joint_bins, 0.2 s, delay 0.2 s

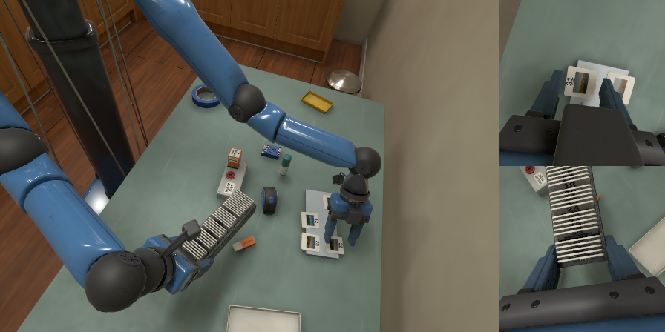R joints -25 55 46 38 -101 93, 590 170 169, -30 53 -79, 87 49 0, 62. L joints 39 45 48 25 -82 -67, 637 550 54, 40 -21 -89, -46 -89 0, 55. Torso joints 639. Base. Camera 822 127 773, -53 31 -79, 38 92 11

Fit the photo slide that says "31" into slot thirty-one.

128 128 128 128 128 128 140 128 128 120 129 135 124 150 128 128 128 128
